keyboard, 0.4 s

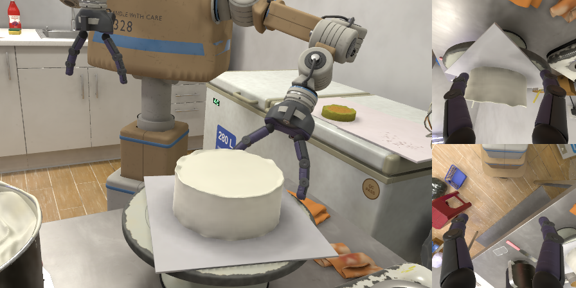R -273 207 930, 0 100 0, 95 0 -30, 126, tips 0 -74 146, 0 74 147. L 111 307 640, -40 76 -52, 87 14 -47, 126, tips 0 75 146, 0 -74 147. Camera 1281, 3 37 93, 100 -7 0

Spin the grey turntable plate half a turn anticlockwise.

L> d21 r31 w15
